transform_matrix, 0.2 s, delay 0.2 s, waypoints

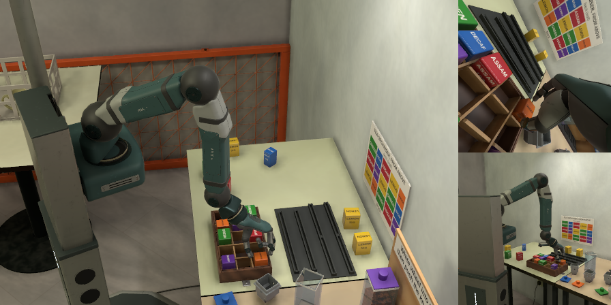R 390 -329 82, -10 -33 -94, 94 -35 2, 27, tips 15 17 124, 15 77 125, 6 43 72. Base. Camera -216 -1348 1356, 36 71 -60, 89 -46 -2
matrix: 0.335 0.937 -0.099 0.390 0.877 -0.348 -0.332 -0.329 -0.345 0.024 -0.938 0.082; gripper: 0.027; thumb: 0.015 0.017 0.124; index: 0.015 0.077 0.125; middle: 0.006 0.043 0.072
base: 0.000 0.000 0.000

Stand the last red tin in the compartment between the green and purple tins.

matrix: 0.092 0.996 -0.004 0.425 0.903 -0.085 -0.420 -0.245 -0.419 0.035 -0.907 0.099; gripper: 0.031; thumb: 0.015 0.015 0.124; index: 0.015 0.079 0.125; middle: 0.006 0.044 0.074
